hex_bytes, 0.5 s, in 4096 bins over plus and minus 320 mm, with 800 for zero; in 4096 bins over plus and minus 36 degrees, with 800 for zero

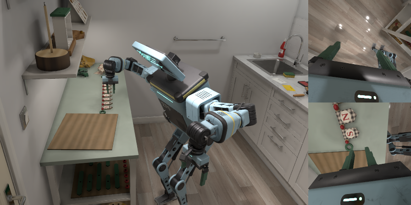R -289 823 1708, 0 100 1, 98 0 20, 32. L 190 764 816, 0 100 0, -55 0 84, 110. Base. Camera 977, 2 47 88, 100 -4 0

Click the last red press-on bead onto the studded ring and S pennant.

done
